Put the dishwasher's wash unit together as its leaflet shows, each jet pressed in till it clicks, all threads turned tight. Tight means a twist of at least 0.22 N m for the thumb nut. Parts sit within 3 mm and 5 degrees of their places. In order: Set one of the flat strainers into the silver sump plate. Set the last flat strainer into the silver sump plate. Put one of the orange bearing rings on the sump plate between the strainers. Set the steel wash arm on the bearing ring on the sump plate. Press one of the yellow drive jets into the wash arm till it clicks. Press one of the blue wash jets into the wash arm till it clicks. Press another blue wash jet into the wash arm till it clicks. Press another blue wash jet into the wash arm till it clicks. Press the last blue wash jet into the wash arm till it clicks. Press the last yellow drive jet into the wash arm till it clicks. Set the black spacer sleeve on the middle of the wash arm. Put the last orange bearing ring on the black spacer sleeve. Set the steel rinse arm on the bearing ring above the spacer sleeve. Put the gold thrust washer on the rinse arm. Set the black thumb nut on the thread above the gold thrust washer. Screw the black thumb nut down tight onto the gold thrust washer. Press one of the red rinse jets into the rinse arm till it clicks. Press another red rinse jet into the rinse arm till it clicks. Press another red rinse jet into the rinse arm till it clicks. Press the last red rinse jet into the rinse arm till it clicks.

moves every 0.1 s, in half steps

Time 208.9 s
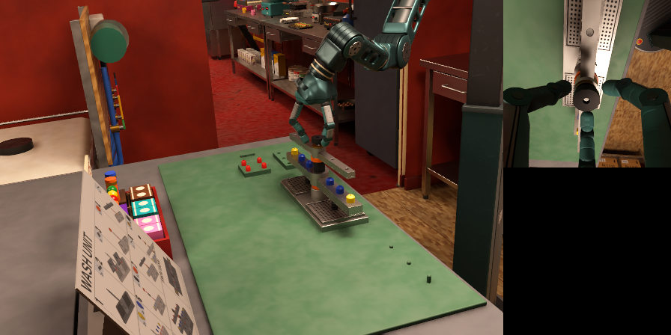C522 R531605556501600500600499497044t500470652i526515652m473515652e587565604

R498500501501390502500t500504501
R498500501500410500500t500504500i496498500m504498500
R498500501500434500500t500502500
Rt500509497i489494496m511494496
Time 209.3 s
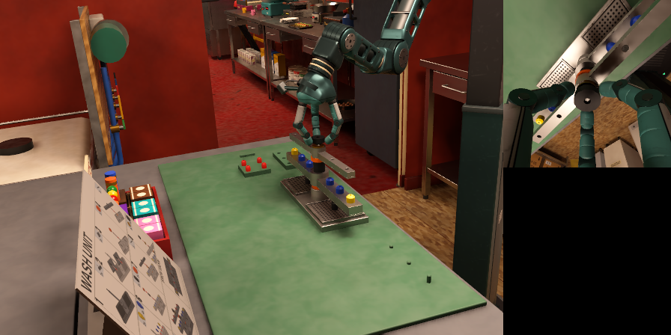C522 R531605556500600500586500552035t500474652i522513652m478513652e587570611

R501502502500506500500t500502500i498499500m502499500
R503502501500544500500t500507497i491495496m509495496
R503500501500578500500t500514494i482490490m518490490
R502500499500600500500t500516493i480489489m520488489
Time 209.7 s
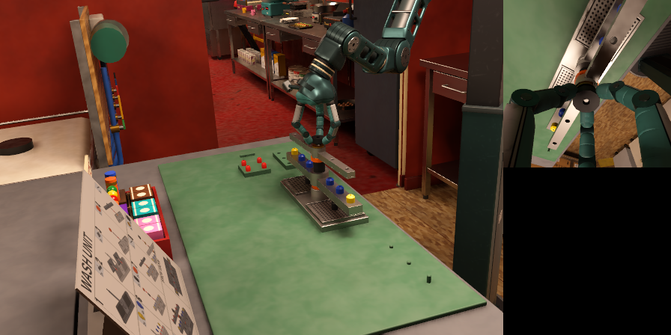C522 R531605556500600500598500517027t500478651i518511651m481511651e588569609

R501500497500612500500t500516493i480489489m520488489
R501500497500616500500m521488488
R501500497500620500500
R499500498500616500500t500514493i482489490m520489489
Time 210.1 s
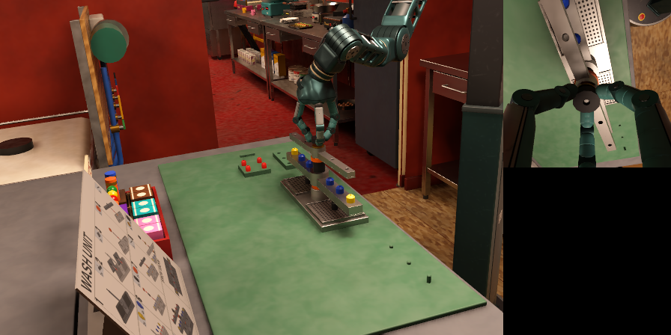C522 R531605556500600499580499440026t500479651i518510651m481511651e585559600

R499500498502612499500
R499498498502592499500t500507497i491495496m510494496
R497498499502568499500t500500501i499500500m500500501
R498498501500530500500t500499500i501500500m499500500
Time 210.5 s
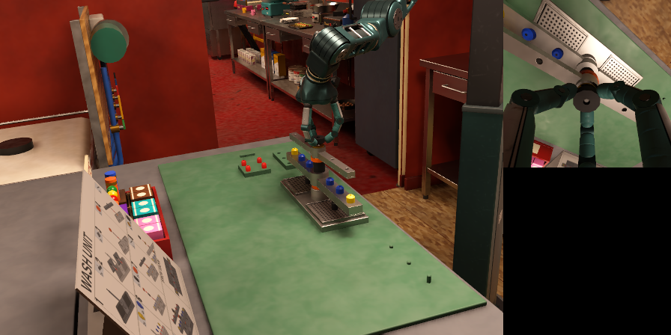C522 R531605556500600500535500406029t500477652i520511652m480511652e577542592

R498500501500494500500t500499500i501500500m499501500
R500500500500458500500t500498499i501500499m498501499
R500500500500424500500t500498500i501501500m498501500
R500500500500402500500t500494500i505503500m495503500
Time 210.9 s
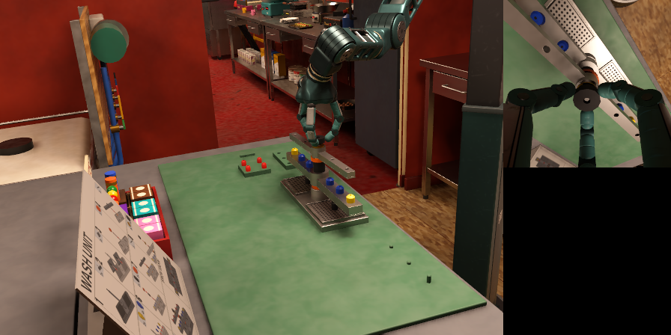C522 R531605556500600500566500425033t500474652i521512651m478513651e581550595

R501500502500390500500t500494501m495503501
R501500502500384500500i505503501
R502500504501382502500
R499500503501384502500t500505500i497498501m503498500
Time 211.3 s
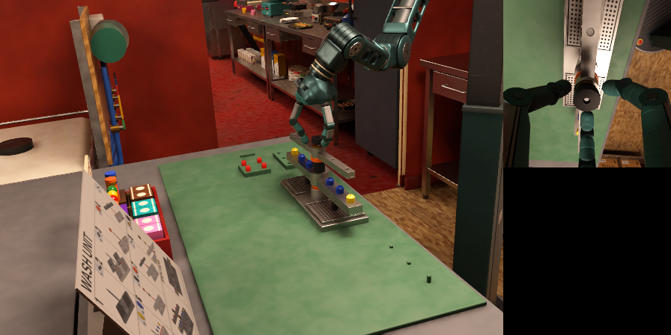C522 R531605556500600500600500497044t500469652i526515652m474515652e587565604

R499500503500390500500t500505500
R498500501500408500500t500505500m504498500
R500500500500436500500t500504500i496498500m504498500
R500500500500464500500t500501500i498499499m501500500
